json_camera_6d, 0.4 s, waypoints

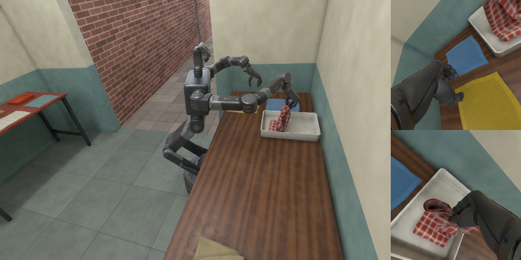R 649 -164 1465, -9 77 64, 95 26 -17, 0, tips 19 35 126, 22 51 126, 2 47 125, -12 44 119, -27 49 109. L 488 -371 1752, 6 78 62, -98 -8 19, 43, tips 15 -18 124, 21 -76 126, 4 -76 126, -13 -76 122, -28 -78 109. Base. Camera 986, -13 -80 -58
{"right": {"position": [0.649, -0.164, 1.465], "rotation": [0.297, -0.590, 0.751, 0.951, 0.256, -0.175], "gripper": 0.000, "thumb": [0.019, 0.035, 0.126], "index": [0.022, 0.051, 0.126], "middle": [0.002, 0.047, 0.125], "ring": [-0.012, 0.044, 0.119], "little": [-0.027, 0.049, 0.109]}, "left": {"position": [0.488, -0.371, 1.752], "rotation": [-0.200, 0.621, -0.757, -0.978, -0.079, 0.194], "gripper": 0.043, "thumb": [0.015, -0.018, 0.124], "index": [0.021, -0.076, 0.126], "middle": [0.004, -0.076, 0.126], "ring": [-0.013, -0.076, 0.122], "little": [-0.028, -0.078, 0.109]}, "base": [0.000, 0.000, 0.000]}

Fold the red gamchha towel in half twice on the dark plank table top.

{"right": {"position": [0.654, -0.159, 1.466], "rotation": [0.305, -0.588, 0.749, 0.948, 0.262, -0.181], "gripper": 0.000, "thumb": [0.020, 0.076, 0.106], "index": [0.019, 0.029, 0.115], "middle": [0.005, 0.037, 0.119], "ring": [-0.011, 0.043, 0.119], "little": [-0.027, 0.050, 0.109]}, "left": {"position": [0.488, -0.371, 1.752], "rotation": [-0.200, 0.622, -0.757, -0.978, -0.079, 0.194], "gripper": 0.043, "thumb": [0.015, -0.018, 0.124], "index": [0.021, -0.076, 0.125], "middle": [0.004, -0.075, 0.126], "ring": [-0.013, -0.076, 0.122], "little": [-0.028, -0.077, 0.109]}, "base": [0.000, 0.000, 0.000]}
